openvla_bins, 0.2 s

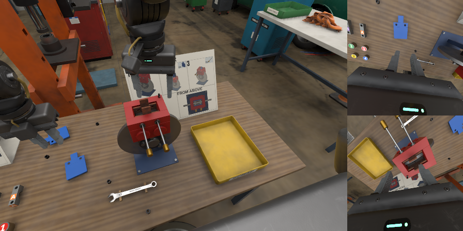R -52 -62 426, 0 66 75, -100 -1 2, 70. L -347 75 451, 1 66 75, 95 -25 21, 30. Base. Camera 617, 0 -66 -75

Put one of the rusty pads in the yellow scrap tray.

114 144 137 128 99 95 157 100 130 137 128 128 128 69 128 128 128
